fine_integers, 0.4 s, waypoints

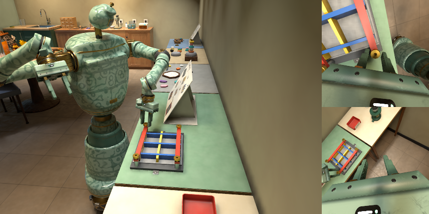R 460 -431 333, 64 -8 -76, -12 -99 0, 46. L 527 -75 71, 1 -16 -99, -99 -11 1, 35. Base. Camera 1242 -743 652, -60 66 -45, 74 67 -2
45964,-43095,33331,29056,-1811,10721,4588,52737,-7547,7116,22475,-20181,1789,3540,0,0,0

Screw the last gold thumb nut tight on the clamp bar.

45950,-43096,33341,29064,-1806,10729,4588,52697,-7783,6940,23392,-20978,-2,3539,-5,-4,-3
